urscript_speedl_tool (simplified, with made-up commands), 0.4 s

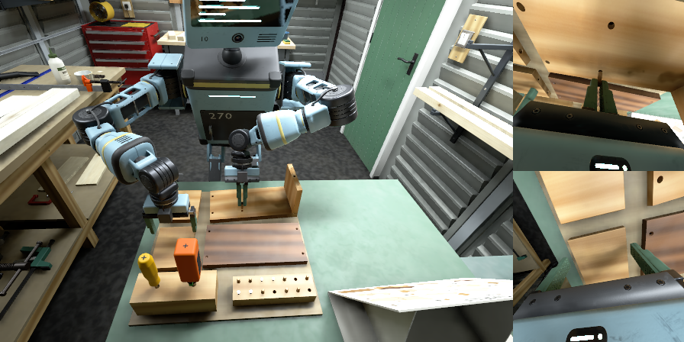R -221 600 460, 0 100 0, 100 0 9, 110. L -22 594 571, 3 88 -47, 100 0 7, 6. Base. Camera 1461, 3 63 78, 100 -4 0

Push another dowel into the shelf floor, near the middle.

right: speedl(in_tool([0.000, 0.000, 0.000, 0.00, 0.00, 0.00]), a=5)
right: rq_move(0)
left: speedl(in_tool([-0.003, 0.001, 0.018, 0.00, 0.00, 0.00]), a=5)
left: rq_move(254)
set_base([0.000, 0.000, 0.000])
